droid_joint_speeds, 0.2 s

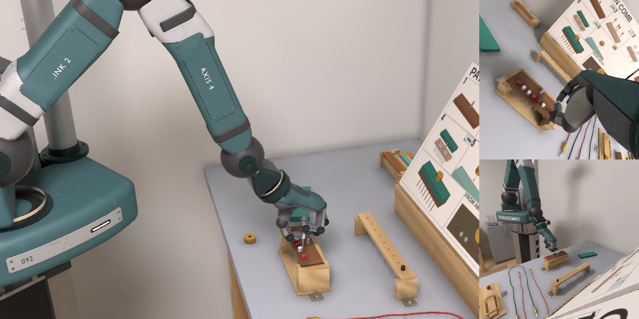R joints -62 39 122 -18 0, 284 454 95, 0 0 -100, 47 88 0, 0, tips 17 36 106, 19 55 107, 6 44 65. Torso joints 751. Base. Camera 1064 -379 837, -67 59 -44, 68 73 -6

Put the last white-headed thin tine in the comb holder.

[0.00, -0.01, 0.04, -0.04, 0.00, 1.00, 0.000, 0.012, -0.004, 0.001, -0.006, -0.005, 0.000, 0.003, -0.009, 0.000, 0.000, 0.000, 0.00]
